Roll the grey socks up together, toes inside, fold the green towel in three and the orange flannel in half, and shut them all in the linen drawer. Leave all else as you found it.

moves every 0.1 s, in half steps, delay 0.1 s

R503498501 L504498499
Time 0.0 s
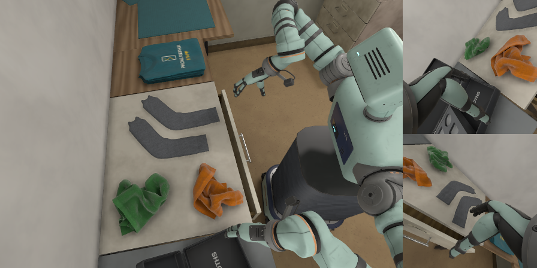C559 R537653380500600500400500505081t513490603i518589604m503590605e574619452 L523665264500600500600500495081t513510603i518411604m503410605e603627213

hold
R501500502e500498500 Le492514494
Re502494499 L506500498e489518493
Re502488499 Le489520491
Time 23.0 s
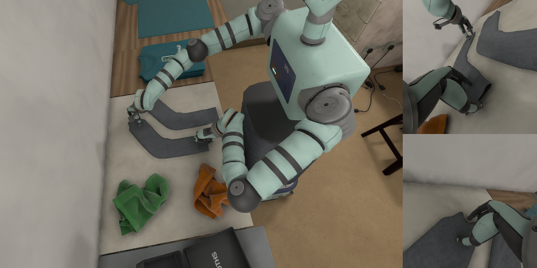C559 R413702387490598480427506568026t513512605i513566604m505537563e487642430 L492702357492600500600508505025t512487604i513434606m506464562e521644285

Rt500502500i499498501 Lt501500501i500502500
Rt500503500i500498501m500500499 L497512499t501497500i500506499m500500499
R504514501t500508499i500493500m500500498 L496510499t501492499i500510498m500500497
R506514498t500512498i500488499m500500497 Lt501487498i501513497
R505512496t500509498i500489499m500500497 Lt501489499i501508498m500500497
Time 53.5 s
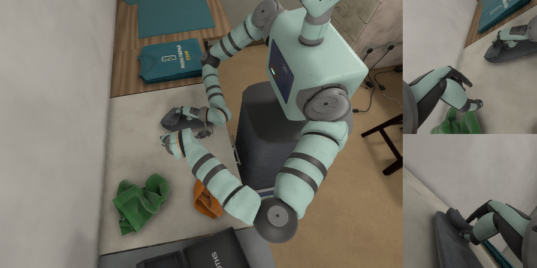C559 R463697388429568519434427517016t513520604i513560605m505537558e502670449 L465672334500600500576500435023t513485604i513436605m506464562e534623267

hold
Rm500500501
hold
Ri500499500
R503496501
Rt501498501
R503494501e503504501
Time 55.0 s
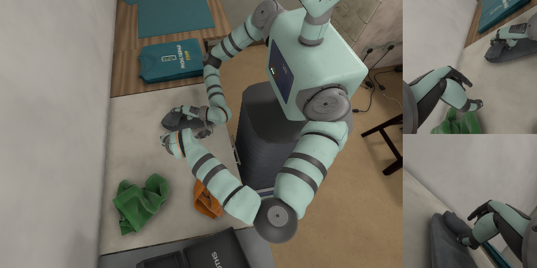C559 R463695388430568519434427517026t513513604i513565605m505536562e504672449 L465672334500600500576500435023t513485604i513436605m506464562e534623267

hold
R501492502499500496500e503504503
R501486502498500492500e504504505
R501476502496500487500e502502508
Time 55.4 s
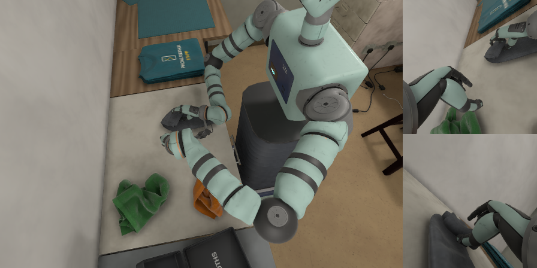C559 R463694388431570518432429517025t513513604i513565605m505536562e505674450 L465672334500600500576500435023t513485604i513436605m506464562e534623267

R501466502493500477500e506504506
R497462503493500471500e513512500
R493462504492502467500t500499500i500501500e516516491
R492470507489506466500e514514483
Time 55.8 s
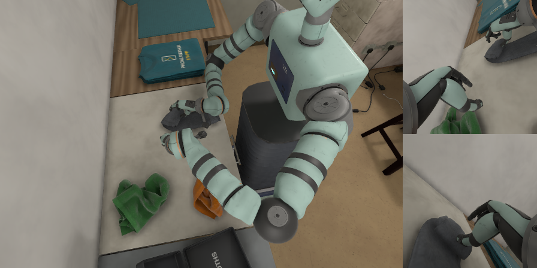C559 R463688388446583514420444521025t513513604i513565605m505536562e508676451 L465672334500600500576500435023t513485604i513436605m506464562e534623267

R488480508489508466500
R484492509489510466500
R482498510489512466500
R482500510488512468500
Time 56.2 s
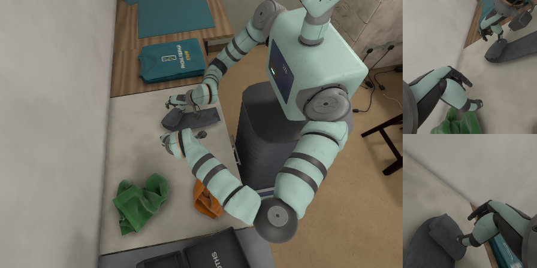C559 R460685389471595509410470530026t513512604i513566605m505536562e511679446 L465672334500600500576500435023t513485604i513436605m506464562e534623267

R483502512488512468500
R483504512488512468500e502498466
R481504512486512469500
R483502512486512471500
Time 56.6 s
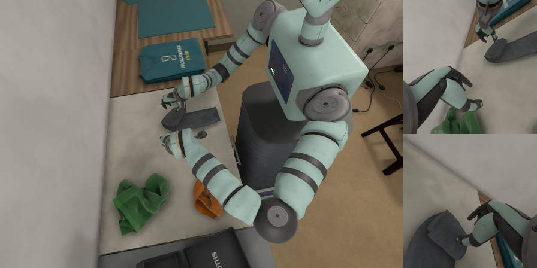C559 R456687391497600501409497540027t513512604i513566605m505536562e513680438 L465672334500600500576500435023t513485604i513436605m506464562e534623267

R487502511488510475500
R492500507491506484500
R495498506494504489500
hold
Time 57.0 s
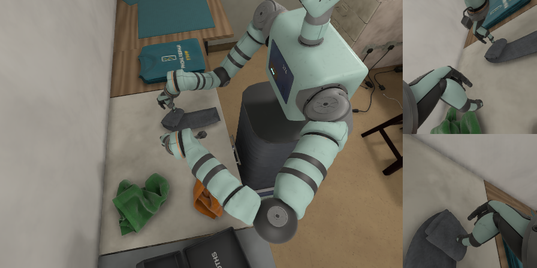C559 R454688392514599493412516545027t513512604i513566605m505536562e514679430 L465672334500600500576500435023t513485604i513436605m506464562e534623267

hold
hold
hold
R501504502
R499510503
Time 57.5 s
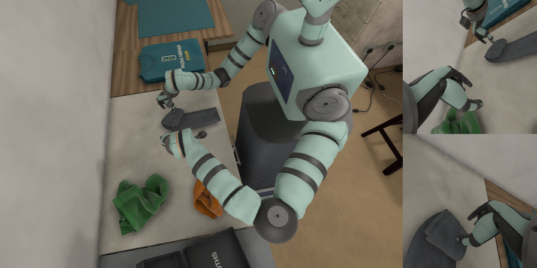C559 R454688392516598492413517546027t513512604i513566605m505536562e514679429 L465672334500600500576500435023t513485604i513436605m506464562e534623267

R499518503
R499526503
R499534504e487498538
R501534504e489496537
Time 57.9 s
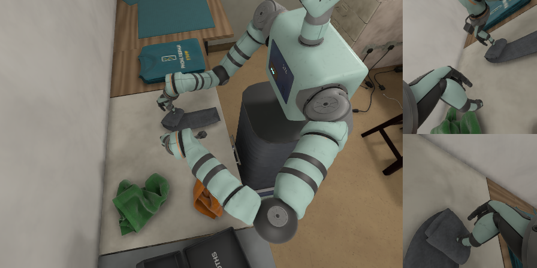C559 R453692392516599493413517546027t513512604i513566605m505536562e513679433 L465672334500600500576500435023t513485604i513436605m506464562e534623267

R501530502e491496530
R501524502e489494525
R503516501e490494520
R503508501t500501500i500499500e490492516
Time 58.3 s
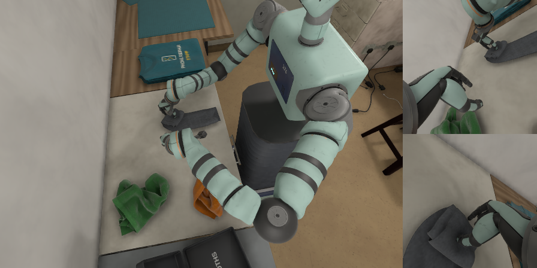C559 R453700393516599493413517546026t513512604i513566605m505536562e511679440 L465672334500600500576500435023t513485604i513436605m506464562e534623267

Re492494509
Rt500503501i500497500
R504502501499500498500i500497500
Rt500508500i500493499m500500498
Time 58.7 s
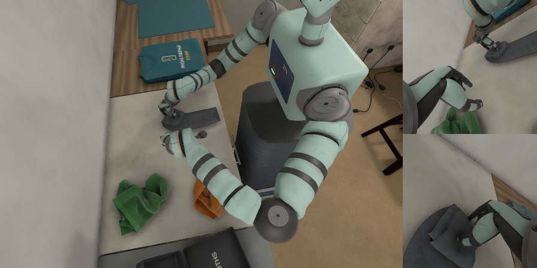C559 R453701393516598492413518546025t513513604i513565605m505536562e509678442 L465672334500600500576500435023t513485604i513436605m506464562e534623267

R506502500499500498500t501512498i501489498m500500497
R506502500497500499500t500502500i500499500m500500501
R506502500497500499500t500499500i499498501m500500502
R504502501499500498500t501501500i500502501e494494506
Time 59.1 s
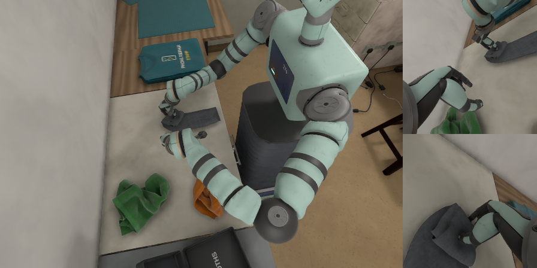C559 R454701392518598491413520546016t512518604i513557604m505536560e510678441 L465672334500600500576500435023t513485604i513436605m506464562e534623267

R504502501499500498500t501507499i501494499m500500499e494494506
R506502500499500498500t502513498i502488497m500500497e498498501
R508502499499500496500t501514498i501487497
R506502500m500500497
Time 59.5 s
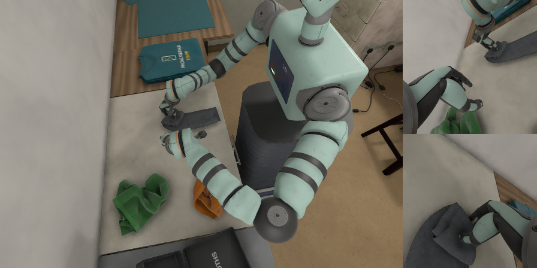C559 R454701392519598490414522545013t512520604i514554604m506536561e509677442 L465672334500600500576500435023t513485604i513436605m506464562e534623267

R504502501499500498500t501511497i500494498m500500497
Rt502511497i501494498e492494509
R503502503t501511497m500500497
hold
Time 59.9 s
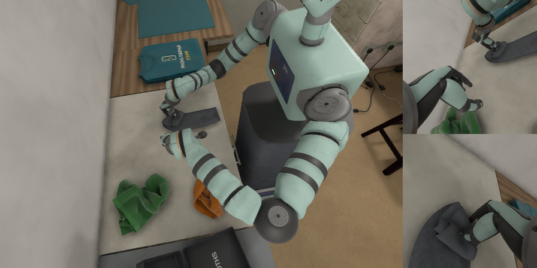C559 R455701391521597489414524545005t512525603i514548603m506536557e509677442 L465672334500600500576500436023t513485604i513436605m506464562e534623267

Rt501511497i501494498m500500497
R503502501500500500500
hold
Rm500501499
Rm500501499
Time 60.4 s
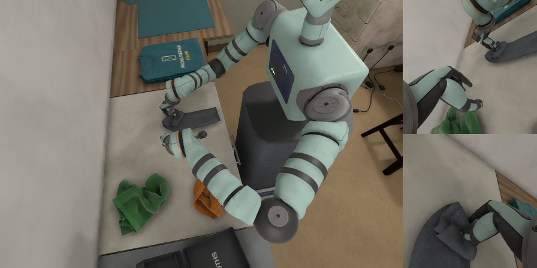C559 R455701391521597489414524545004t512526603i514547603m506537554e509677442 L465672334500600500576500435023t513485604i513436605m506464562e534623267

hold
R503500501m500501499
R505494503
R507486502501498504500
R508472499505494509500
R512458498506492513500t501509498i501493498e494496502
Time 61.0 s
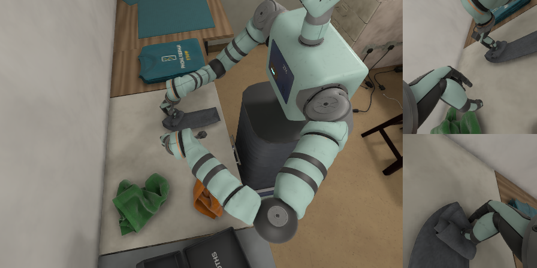C559 R456699391521597489414523545003t513527603i514548603m506538553e509677442 L465672334500600500576500435023t513485604i513436605m506464562e534623267

R518454498508490518500e495496506
R522454497509486522500t501509498e501502504
R526460496510484526500t501510497i501492497e502502512
R530470497511482528500i501491497e497498524
